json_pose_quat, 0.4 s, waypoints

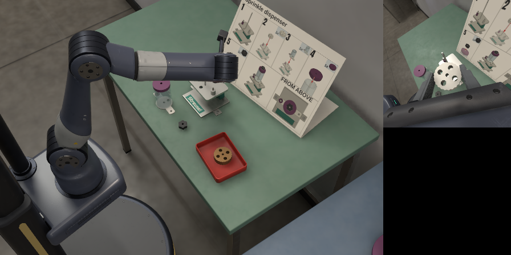R 521 -121 256, 37 61 -70, 85 -52 -1, 56. Camera -182 -878 1361, 37 46 -81, 73 -68 -5
{"arm": {"position": [0.521, -0.121, 0.256], "rotation": [0.191, -0.806, -0.450, -0.334], "gripper": 0.056}}

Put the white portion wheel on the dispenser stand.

{"arm": {"position": [0.555, -0.053, 0.255], "rotation": [0.193, -0.807, -0.446, -0.337], "gripper": 0.047}}
